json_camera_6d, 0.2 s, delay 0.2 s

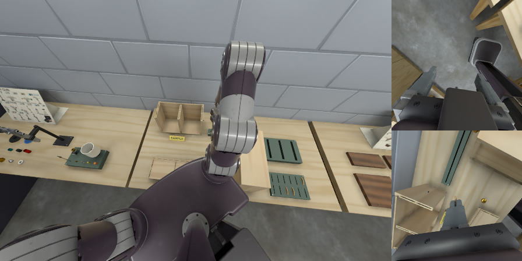R 126 -39 786, 2 39 92, 48 80 -36, 2. L -474 495 475, 0 50 87, 82 -49 29, 94. Base. Head -34 60. Camera 1738, 0 -50 -87
{"right": {"position": [0.126, -0.039, 0.786], "rotation": [0.880, -0.443, 0.173, 0.475, 0.805, -0.355], "gripper": 0.002}, "left": {"position": [-0.474, 0.495, 0.475], "rotation": [-0.570, -0.713, 0.407, 0.821, -0.494, 0.286], "gripper": 0.094}, "base": [0.000, 0.000, 0.000], "head": [-0.601, 1.050]}

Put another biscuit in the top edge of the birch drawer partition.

{"right": {"position": [0.018, -0.113, 0.827], "rotation": [0.598, -0.767, 0.233, 0.802, 0.568, -0.187], "gripper": 0.001}, "left": {"position": [-0.474, 0.495, 0.475], "rotation": [-0.571, -0.713, 0.408, 0.821, -0.495, 0.285], "gripper": 0.094}, "base": [0.000, 0.000, 0.000], "head": [-0.601, 1.049]}
